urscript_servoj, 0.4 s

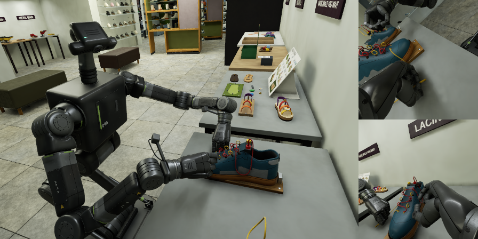R joints 31 27 -15 115 55 -47 37, 548 -87 136, 24 82 -51, 91 -1 40, 4, tips 18 33 106, 18 61 108, 6 43 74, -10 40 66, -21 39 59. L joints 65 32 -48 77 89 -85 -60, 541 141 -5, 0 -1 -100, 6 100 -1, 0, tips 18 -39 106, 20 -53 107, 6 -43 72, -10 -40 64, -21 -39 57. Torso joints 204. Base. Camera 668 -660 607, -31 82 -47, 94 32 -6
servoj([0.5473, 0.4754, -0.2580, 2.0014, 0.9627, -0.8284, 0.6481]) # right
rq_move(243) # right
set_thumb([0.018, 0.033, 0.106]) # right
set_index([0.018, 0.061, 0.108]) # right
set_middle([0.006, 0.043, 0.074]) # right
set_ring([-0.010, 0.040, 0.066]) # right
set_little([-0.021, 0.039, 0.059]) # right
servoj([1.1264, 0.5504, -0.8349, 1.3363, 1.5600, -1.4852, -1.0527]) # left
rq_move(255) # left
set_thumb([0.018, -0.039, 0.106]) # left
set_index([0.020, -0.053, 0.107]) # left
set_middle([0.006, -0.043, 0.072]) # left
set_ring([-0.010, -0.040, 0.064]) # left
set_little([-0.021, -0.039, 0.057]) # left
set_torso([0.204])
set_base([0.000, 0.000, 0.0000])

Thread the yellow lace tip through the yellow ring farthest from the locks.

servoj([0.5145, 0.4317, -0.2592, 1.9276, 1.0139, -0.7408, 0.6113]) # right
rq_move(242) # right
set_middle([0.006, 0.044, 0.074]) # right
servoj([1.1306, 0.5563, -0.8309, 1.3514, 1.5610, -1.4890, -1.0322]) # left
set_thumb([0.018, -0.046, 0.103]) # left
set_index([0.021, -0.046, 0.104]) # left
set_middle([0.006, -0.043, 0.067]) # left
set_ring([-0.010, -0.040, 0.059]) # left
set_little([-0.020, -0.040, 0.055]) # left
set_base([0.000, 0.000, -0.0001])
